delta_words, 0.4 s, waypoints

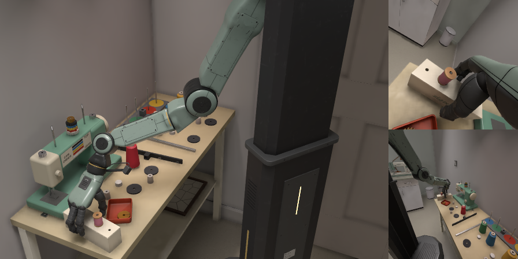R -336 1043 1084, 0 100 0, -57 0 -82, 85, tips 20 4 149, 31 108 150, 8 109 150, -13 48 80. Base. Camera 1102, 0 54 84, 100 0 0

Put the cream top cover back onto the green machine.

R right 0 tipaway 0 close 4t500504500i500497500m500497500r500500500 B500500500
